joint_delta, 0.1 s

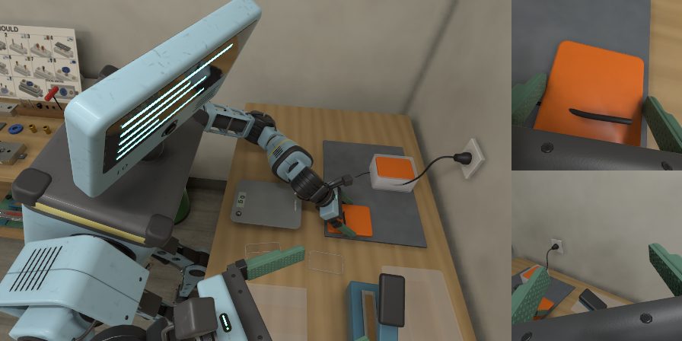R joints 51 100 22 132 -91 35 22, 442 -281 511, 87 48 -7, 48 -84 24, 110. L joints 79 33 -63 106 -162 78 62, 616 148 27, 72 -1 -69, -2 -100 0, 107. Torso joints 379. Base. Camera 384 -406 854, -7 65 -76, 99 11 0

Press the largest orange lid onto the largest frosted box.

L502501497500501499502489 B500500500
